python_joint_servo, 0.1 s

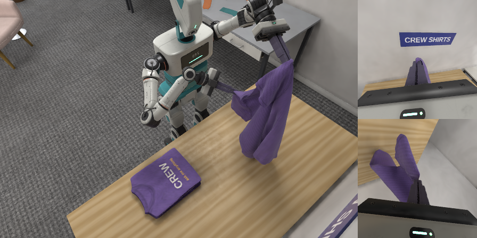R joints 70 38 -45 131 -121 74 -94, 476 -13 1206, 63 63 -45, -22 70 68, 2. L joints 130 1 -75 38 -104 71 40, 674 0 1514, 88 -25 -41, -17 -96 22, 3. Torso joints 398. Base. Camera 970 -652 2097, -50 29 -82, 60 79 -8
right.servo_j([1.226, 0.666, -0.788, 2.290, -2.118, 1.296, -1.632])
right.gripper.move(0.002)
left.servo_j([2.271, 0.012, -1.311, 0.661, -1.815, 1.235, 0.707])
left.gripper.move(0.003)
torso.move(0.398)
base.move(0.000, 0.000, 0.000)

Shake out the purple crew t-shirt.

right.servo_j([1.373, 0.643, -0.728, 2.238, -1.860, 1.437, -1.630])
right.gripper.move(0.000)
left.servo_j([2.269, -0.032, -1.301, 0.582, -1.802, 1.223, 0.678])
left.gripper.move(0.001)
